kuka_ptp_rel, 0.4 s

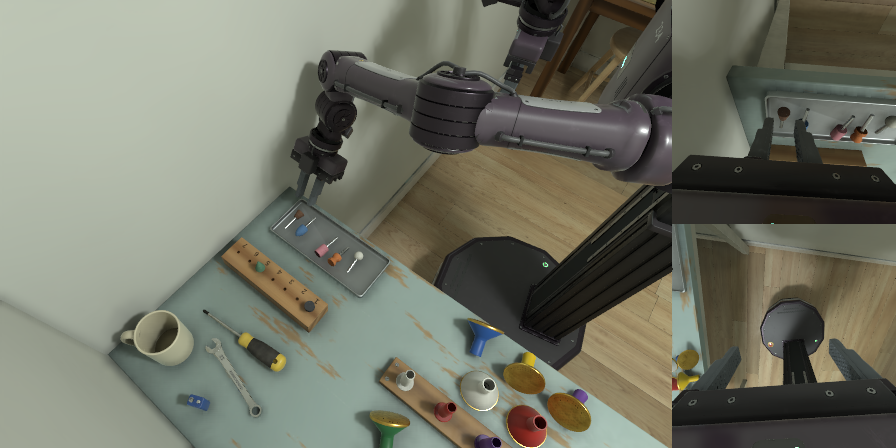R joints 143 7 -104 118 -56 42 -152, 304 46 1092, 0 0 -100, 0 -100 0, 110. L joints 93 21 -122 62 -77 -8 -150, 608 299 859, 11 45 -88, -97 23 -1, 25. Torso joints 726. Camera 313 743 1611, 23 -46 -85, -89 -46 1

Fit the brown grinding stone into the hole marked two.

L: PTP_REL {A1 -0.36, A2 -0.20, A3 -0.15, A4 -0.77, A5 0.39, A6 0.34, A7 -0.98}
